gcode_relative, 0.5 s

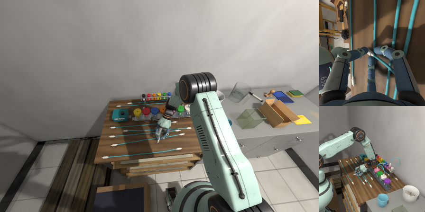R 377 169 817, -54 40 -74, 60 -43 -67, 18, tips 0 -19 147, 16 7 146, -15 6 145. Base. Head -6 50. Camera 47 201 1552, 64 -7 -77, -11 -99 0

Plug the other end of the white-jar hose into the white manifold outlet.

G91 G1 X-0.8 Y0.5 Z7.7 A0.7 B1.2 C-6.2 S29.4
M100 (index) 1.3 2.4 0.2
M100 (middle) -2.7 3.2 0.4
